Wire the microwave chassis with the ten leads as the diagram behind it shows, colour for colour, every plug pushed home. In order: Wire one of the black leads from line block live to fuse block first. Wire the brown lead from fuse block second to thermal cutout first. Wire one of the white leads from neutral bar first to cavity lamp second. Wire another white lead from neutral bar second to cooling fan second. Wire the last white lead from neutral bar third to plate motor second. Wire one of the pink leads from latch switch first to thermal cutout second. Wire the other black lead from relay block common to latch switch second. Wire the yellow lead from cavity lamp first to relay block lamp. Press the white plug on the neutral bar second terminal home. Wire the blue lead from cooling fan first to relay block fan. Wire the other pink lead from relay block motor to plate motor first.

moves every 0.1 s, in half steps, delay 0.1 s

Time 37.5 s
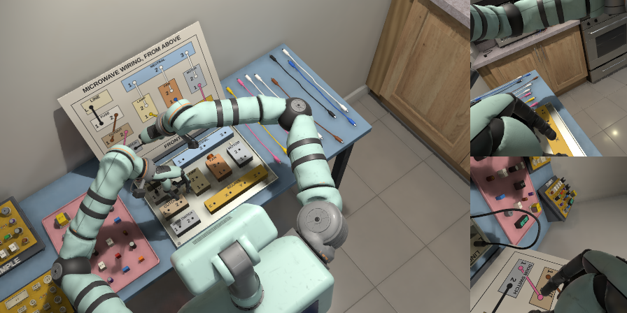C561 R420765415483584552407504463012t513522604i513556605m506537562e520738411 L443767370524591465418500442011t512477605i512444606m506464562e380759317

hold
hold
B500496500
B500489500
R505498502 B500480500
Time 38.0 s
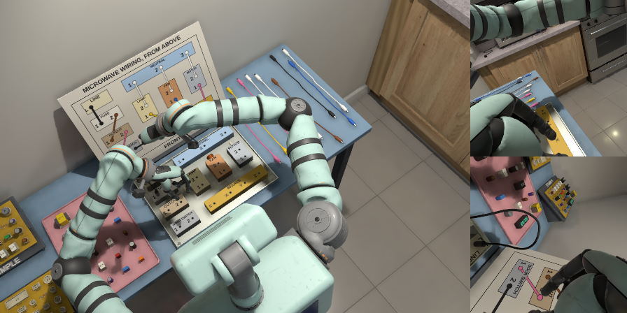C561 R420765415483584552407504464012t513522604i513556605m506537562e521738411 L444767371524591466418500442011t512477605i512444606m506464562e381759317

B500472500
B500465500
L506498503500500500500 B500458500
B500452499
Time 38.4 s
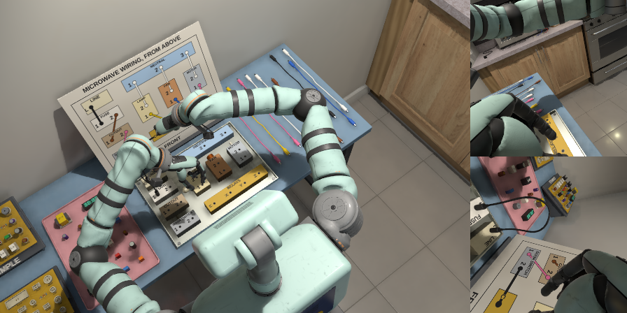C561 R432765424483584552407504464012t513522604i513556605m506537562e531738418 L455767379524591466418500442011t512477605i512444606m506464562e391759324

B499446499
B499441500
L506496499 B500437500
B500434499
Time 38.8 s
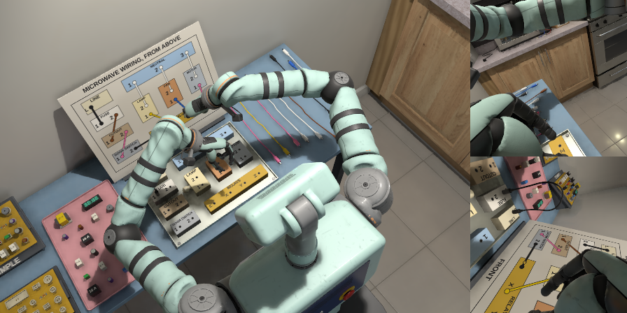C561 R452765437483584552407504464012t513522604i513556605m506537562e550738431 L475767393525591466418500442011t512477605i512444606m506464562e410760337

B500432499
B500431500
B499430500
B499432500
